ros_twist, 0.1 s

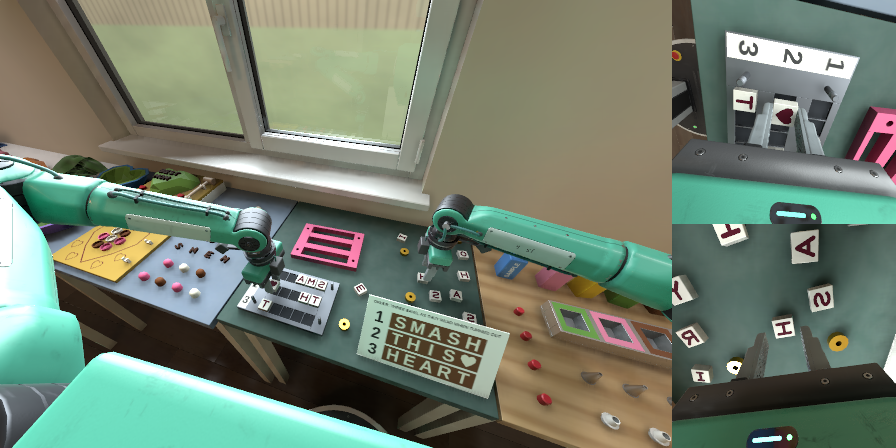R 559 -150 51, -1 0 -100, -100 0 1, 40. L 422 262 48, 1 0 -100, 100 -8 1, 27. Base. Camera 136 19 585, 71 16 -69, 22 -97 0

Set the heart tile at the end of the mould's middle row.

right_twist: {linear: {x: -0.010, y: 0.000, z: -0.098}, angular: {x: 0.00, y: 0.00, z: 0.00}}
right_gripper: {position: 0.040}
left_twist: {linear: {x: 0.000, y: 0.002, z: -0.019}, angular: {x: 0.00, y: 0.00, z: 0.00}}
left_gripper: {position: 0.017}
cmd_vel: {linear: {x: 0.000, y: 0.000}, angular: {z: 0.00}}
